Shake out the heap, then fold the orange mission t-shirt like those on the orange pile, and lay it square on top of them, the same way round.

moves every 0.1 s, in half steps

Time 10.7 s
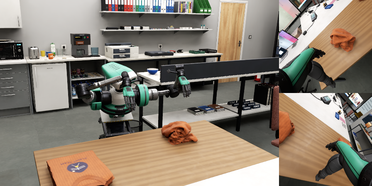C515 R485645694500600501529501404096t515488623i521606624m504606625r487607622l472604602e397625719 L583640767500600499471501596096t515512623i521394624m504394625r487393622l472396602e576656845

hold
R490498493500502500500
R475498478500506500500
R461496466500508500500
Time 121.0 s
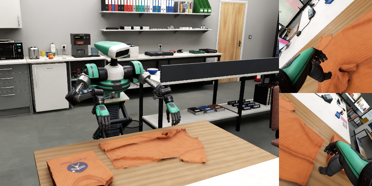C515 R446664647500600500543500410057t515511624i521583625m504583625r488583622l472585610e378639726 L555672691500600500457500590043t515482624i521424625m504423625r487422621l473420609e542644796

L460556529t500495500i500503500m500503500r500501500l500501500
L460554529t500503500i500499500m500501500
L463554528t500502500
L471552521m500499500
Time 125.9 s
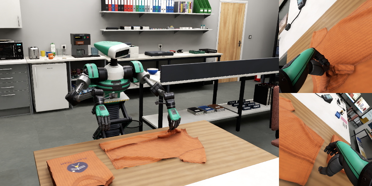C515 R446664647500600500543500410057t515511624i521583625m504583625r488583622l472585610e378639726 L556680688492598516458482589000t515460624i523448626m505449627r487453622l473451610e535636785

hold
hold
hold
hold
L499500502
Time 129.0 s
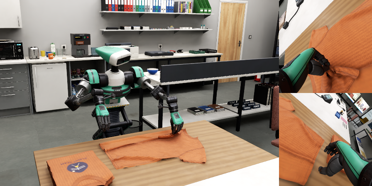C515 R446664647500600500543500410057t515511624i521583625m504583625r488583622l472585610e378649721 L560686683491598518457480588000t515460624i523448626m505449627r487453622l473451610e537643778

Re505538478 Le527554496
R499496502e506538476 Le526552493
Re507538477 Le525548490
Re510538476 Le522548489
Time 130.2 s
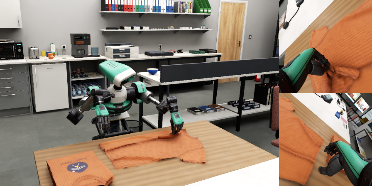C515 R446664647500600500543500410057t515511624i521583625m504583625r488583622l472585610e384669707 L560685683491598518458480588000t515460624i523448626m505449627r487453622l473451610e549670772

Re506514492 Le504516493
R500504500
R500502500
hold
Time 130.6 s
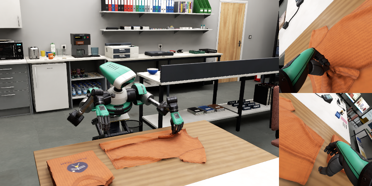C515 R446664647500600500543500410057t515511624i521583625m504583625r488583622l472585610e385671705 L560685683491598518458480588000t515460624i523448626m505449627r487453622l473451610e549672770

hold
hold
hold
hold
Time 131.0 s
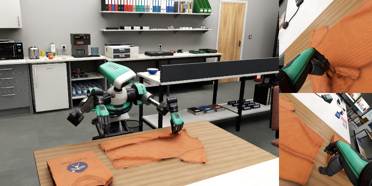C515 R446664647500600500543500410057t515511624i521583625m504583625r488583622l472585610e385671706 L560686683491598518458480588000t515460624i523448626m505449627r487453622l473451610e549672771

L514520489
L530536477502500501500
L531540475
L521530481
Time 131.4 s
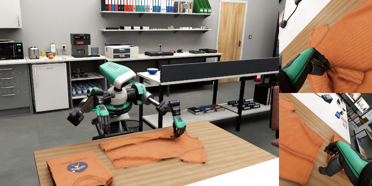C515 R446664647500600500543500410057t515511624i521583625m504583625r488583622l472585610e385671706 L565691680491598519458478588000t515460624i523448626m505449627r487453622l473451610e548671769

L514524487
L513522489
L509514491
hold
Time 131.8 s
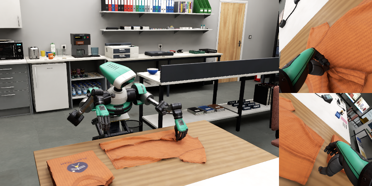C515 R446664647500600500543500410057t515511624i521583625m504583625r488583622l472585610e385671706 L567695677491598519458479588000t515460624i523448626m505449627r487453622l473451610e546671768

hold
hold
hold
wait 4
L502504501
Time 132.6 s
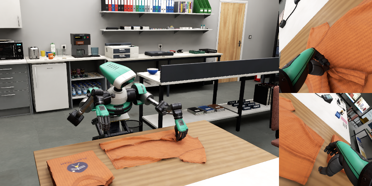C515 R446664647500600500543500410057t515511624i521583625m504583625r488583622l472585610e385671706 L567695677491598519458479588000t515460624i523448626m505449627r487453622l473451610e546671768

L500506500t505463481
L500506500t503475488i497512494m499506495r499494501l499495500
Lt501499497i499494499m499488500r499485501l497482501
Lt500517500i499482500m499481498r499478500l498478500
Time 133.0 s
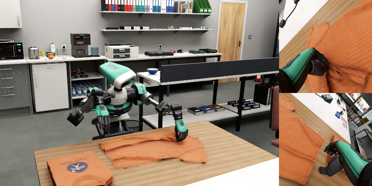C515 R446664647500600500543500410057t515511624i521583625m504583625r488583622l472585610e385671706 L567696677491598519458479588001t515459623i521443626m504443627r486443623l470439610e546671768

Lt501522501i500482499m500484499r501485499l501482499
Li500486500m500488499r502492499l503492499
Lt500507501i500495500r501494500l502496499
Lt500501500i500499500m500497500r500495500
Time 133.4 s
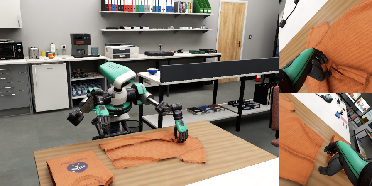C515 R446664647500600500543500410057t515511624i521583625m504583625r488583622l472585610e385671706 L567696677491598519458479588037t515480625i521427626m504427625r488429622l473426609e546671768

hold
hold
L500496500
L501480498
L503464495
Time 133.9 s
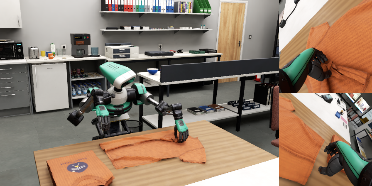C515 R446664646500600500543500410057t515511624i521583625m504583625r488583622l472585610e385671706 L567695677491598519458479588037t515479624i521427625m504427625r487427622l473425609e546670767

L504452493
R499502502 L505450491498500499500t500503500i500497500m500498500r500498500l500497500
R502516501 L508442484489500495500t500508500i500492500m500492500r500492500l500492500
R504532497 L512436477480500490500t500510500i500490500m500490500r500490500
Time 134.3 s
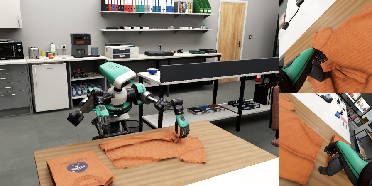C515 R446665647500600500543500410057t515511624i521583625m504583625r488583622l472585610e384672706 L568685674492598517458482589043t515482624i521424625m504424625r487424622l473422609e544663765

R505544496500498500500 L514432473472500488500i500493500m500493500
R505542496 L512436477474500489500l500497500
R503526499 L507458486484500492500
R502508501 L501482494493500496500l500498500
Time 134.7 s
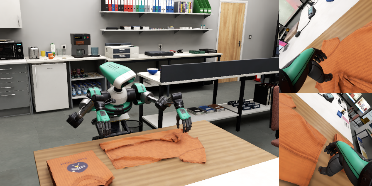C515 R447673646500600500544500410057t515511624i521583625m504583625r488583622l472585610e383676707 L571673669499600501457499590057t515489624i521417625m504417625r487416622l473416609e545661765

hold
hold
hold
B501500500
B503500500
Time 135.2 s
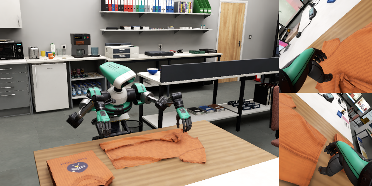C515 R447673646500600500544500410057t515511624i521583625m504583625r488583622l472585610e383676707 L571673669500600500457500590057t515489624i521417625m504417625r487416622l473415609e546661766

B507500500
B512500500
B517500500
B520500500
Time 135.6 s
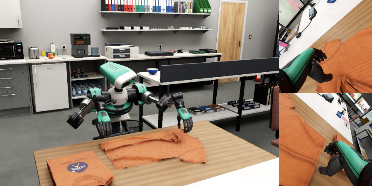C515 R449673642500600500544500410057t515511624i521583625m504583625r488583622l472585610e385676703 L573673665500600500457500590057t515489624i521417625m504417625r487416622l473415609e547661762

B523500500
B526500500
B529500501
B531500501
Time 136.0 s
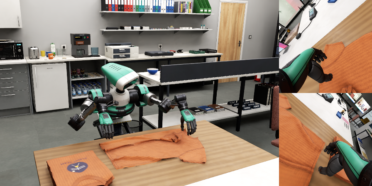C515 R454673633500600500544500410057t515511624i521583625m504583625r488583622l472585610e389676694 L577673656500600500457500590057t515489624i521417625m504417625r487416622l473415609e552661753

B532500500
B533500500
B534500500
B535500500
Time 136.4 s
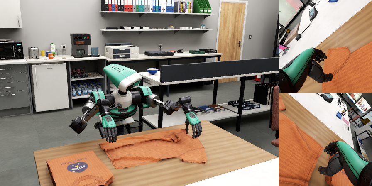C515 R460673621500600500544500410057t515511624i521583625m504583625r488583622l472585610e395676682 L583673644500600500457500590057t515489624i521417625m504417625r487416622l473415609e558661741

B535500500
B534500501
B533500501
B531500500
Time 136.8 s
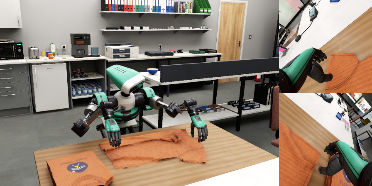C515 R466673608500600500544500410057t515511624i521583625m504583625r488583622l472585610e401676669 L590673632500600500457500590057t515489624i521417625m504417625r487416622l473415609e564661728

B528500500
B525500500
R499498502 B522500500
B519500500
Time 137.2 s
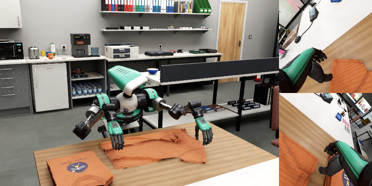C515 R471673599500600500544500410057t515511624i521583625m504583625r488583622l472585610e406676660 L594673622500600500457500590057t515489624i521417625m504417625r487416622l473415609e569661719

B516500500
B512500500
B507500500
hold
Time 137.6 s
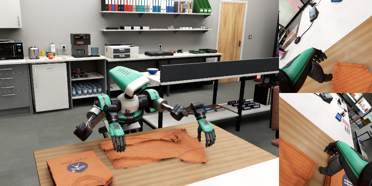C515 R473673594500600500544500410057t515511624i521583625m504583625r488583622l472585610e408676655 L597674617500600500457500590057t515489624i521417625m504417625r487416622l473415609e571661714

hold
hold
hold
hold
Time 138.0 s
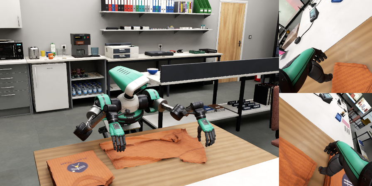C515 R473673594500600500544500410057t515511624i521583625m504583625r488583622l472585610e408676655 L597673618500600500457500590057t515489624i521417625m504417625r487416622l473415609e571661714

hold
hold
R500524504t500504500i500497500m500497500r500497500l500498500 L499524493t500497500i500503500m500503500r500503500l500504500
R499550506t500505500i500495500m500495500r500495500l500496500 L499550484t500495500i500505500m500505500r500505500l500505500
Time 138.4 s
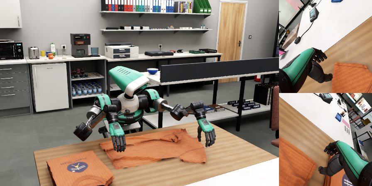C515 R473674595500600500544500410055t515512624i521582625m504582625r488582622l472585610e408677656 L597674617500600500457500590056t515489624i521418625m504418625r487417622l473416609e571662714

R498568508i500495500m500495500 L500568478t500495500i500505500m500505500r500505500
R501564507t501509500m500498500l500497500 L500562478t500495500i500502500m500501500
R500562509500502500500t500501500m500499500l500499500 L499562479t501486498i500507499m500503499
R500560509t500505500i500496500m500497500l500499500 L498560481t500499500i500502500m500501500
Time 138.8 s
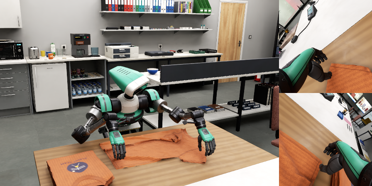C515 R473688596500600500544500410043t515519624i521577625m504578625r488578622l472580610e403683659 L597688613500600500456499590042t516480624i521424625m504422625r487422622l472420609e568666713

R499552506t500497500i499500500m500499500 L498550486i500499500
R499542502i500501500 L500540496
R500534500 L500534500t500503500
R500530500 L502532501
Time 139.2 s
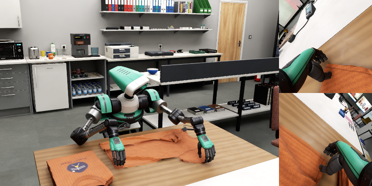C515 R473697597500600500543500410045t515517624i521577625m504577625r488578622l472580610e401687662 L597697611500600500456500590045t515483624i521423625m504423625r487422622l472420609e567669713

R500520500 L500520500t500501500
hold
L499498502
hold
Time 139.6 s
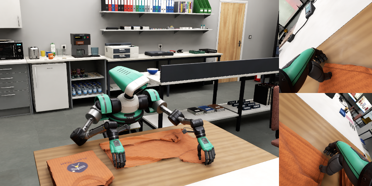C515 R473700597500600500543500410046t515516624i521577625m504577625r488578622l472580610e400688663 L597700611500600500456500590046t515484624i521423625m504423625r487422622l472420609e567671713

R499500502
Re489488499
Re475466496
Re465448493
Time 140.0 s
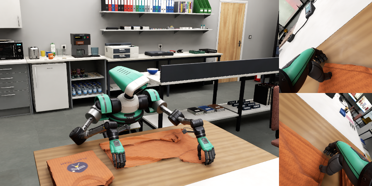C515 R473700597500600500543500410046t515516624i521577625m504577625r488578622l472580610e398685662 L597700611500600500456500590046t515484624i521423625m504423625r487422622l472420609e567671713

Re465442493
Re471444496
Re474446498
Re479448498
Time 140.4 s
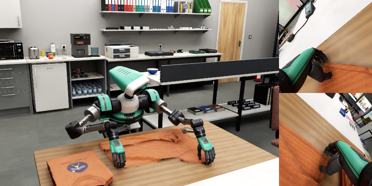C515 R473700597500600500543500410046t515516624i521577625m504577625r488578622l472580610e392674661 L597700611500600500456500590046t515484624i521423625m504423625r487422622l472420609e567671713

Re482450500
Re487452500
Re488454501
R499500502e491458500
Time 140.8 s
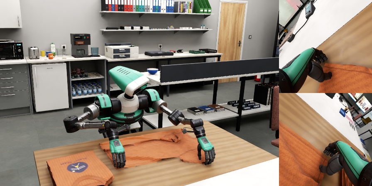C515 R473700597500600500543500410046t515516624i521577625m504577625r488578622l472580610e389664661 L597700611500600500456500590046t515484624i521423625m504423625r487422622l472420609e567671713

Re493458501
Re495458502
hold
hold
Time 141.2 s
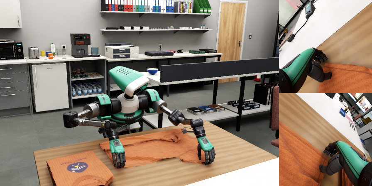C515 R473699597500600500544500410046t515516624i521577625m504577625r488578622l472580610e388657662 L597700611500600500456500590046t515484624i521423625m504423625r487422622l472420609e567671713

hold
hold
hold
hold
R500500500
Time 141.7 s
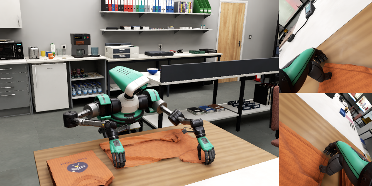C515 R473700597500600500543500410046t515516624i521577625m504577625r488578622l472580610e388657662 L597700611500600500456500590046t515484624i521423625m504423625r487422622l472420609e567671713

R500502500t500502500i500498500m500497500r500497500l500499500 L500500500t500497500i500502500m500503500r500503500l500504500
Rt500505500i500495500m500495500r500495500l500496500 Lt500495500i500505500m500505500r500505500l500506500
Rm500495500r500494500 Lm500505500r500505500l500506500
Rt500504500i500495500m500495500r500494500l500496500 Lt500496500i500505500m500505500r500505500l500506500
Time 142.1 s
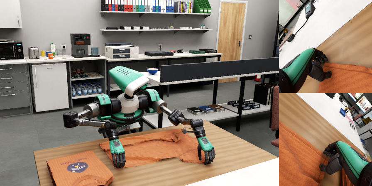C515 R473700597500600500543500410036t515521624i521572625m504572625r488572622l472576610e388657662 L597700611500600500456500590037t515480624i521427625m504428625r487427622l472426609e567671713

Rt500503500i500496500m500495500r500494500l500496500 Lt500496500i500504500m500505500r500505500l500506500
Rt500503500i500496500m500495500r500494500l500496500 Lt500496500i500504500m500505500r500505500l500505500
Rt500503500i500496500m500495500r500494500l500496500 Lt500496500i500504500m500505500r500505500l500505500
Rt500503500i500496500m500495500r500494500l500495500 Lt500496500i500504500m500505500r500505500l500505500
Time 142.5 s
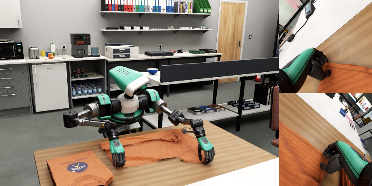C515 R473700597500600500543500410027t516524624i521567625m504565626r488565622l472571610e388657662 L597700611500600500456500590027t515476624i521433625m504434626r487433622l472433609e567671713

Rt499503500i500496500m500495500r500494500l500495500 Lt500495500i500504500m500506500r500505500l500505500
Rt499504500i500495500m500495500r500494500l501494500 Lt500495500i500505500m500506500r500505500l500505500
Rt500504500i500495500m500494500r500494500l501494500 Lt500495500i500505500m500506500r500505500l500505500
Rt500504500i500495500m500494500r500494499l500494500 Lt500495500i500505500m500506500r500506500l500505500
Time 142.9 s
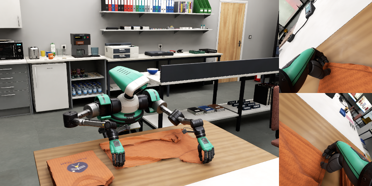C515 R473700597500600500543500410016t515528624i521561625m504558626r488557622l473563610e388657662 L597700611500600500456500590015t515471625i521439625m504442626r487440622l472440609e567671713

Rt500504500i500495500m500494500r500494499l500494500 Lt500494500i500505500m500506500r500506500l501505500
Rt500504500i500495500m500494500r500495500l500494500 Lt500494500i500505500m500506500r500506500l501505500
Rt500504500i500495500m500495500l500494500 Lt500494500i500505500m500506500r500506500l500505500
Rt500505500i500495500l500494500 Lt500493500i500505500m500506500r500506500l500505500
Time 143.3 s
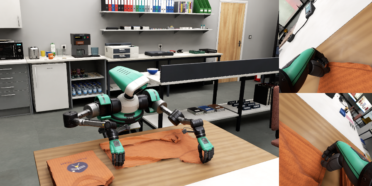C515 R473700597500600500543500410005t515533624i521555626m504551626r488551622l472556610e388657662 L597700611500600500456500590003t515465625i521445626m504450626r487448622l472446609e567671713

Rt500505500i500495500 Lt500493499i500506500m500505499r500506500l500505500
Rt500505500i500496500 Lt500492499i500506499l500504500
Rt500505500 Lt500491499i500507498
Rt500505500 Lt500490497i499505498m501503498
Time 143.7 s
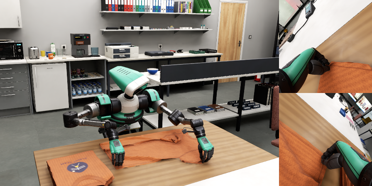C515 R473700597500600500543500410000t515539624i521551626m504551626r488551622l472553610e388657662 L597700611500600500456500590000t515462626i522448626m503452626r487453622l472451609e567671713

Lt502476490i498512495m501507496
Rt501509497i499494498m500497499 Lt504464481i497519491m501511494
Rt502517493i499489496m500495497 Lt505460479i498522490m501512494
Rt502518492i499489495
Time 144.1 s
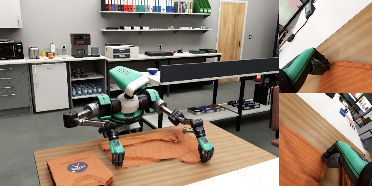C515 R473700597500600500543500410000t515543624i521551626m504549625r488551622l472553610e388657662 L597700611500600500456500590000t516461625i522449626m507452626r487453622l472451609e567671713

Rt502511496i499492497m500498499
Rt501504498i499496498m501500500
Rt500500499i500498499
hold
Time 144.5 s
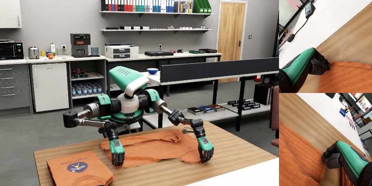C515 R473700597500600500543500410000t515542623i522551626m505549625r488551622l472553610e388657662 L597700611500600500456500590000t516462625i521449626m506452626r487453622l472451609e567671713

hold
Rm499500500
hold
Rt500502500
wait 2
Ri499497499
hold
R500496500t501503499
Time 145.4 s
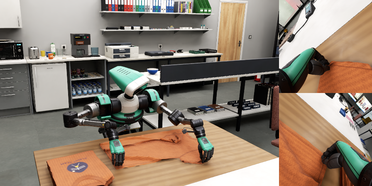C515 R473700597500600500543500410000t514541624i521551626m504549625r488551622l472553610e388657662 L597700611500600500456500590000t516462625i521449626m506452626r487453622l472451609e567671713

R501488503
R501486503t501501500i500499500m500502500r499502500l500502500
Rt500490501i500511502m500508501r499512501l498510501
Rt500479501i500519500m500519501r500522500l499518501
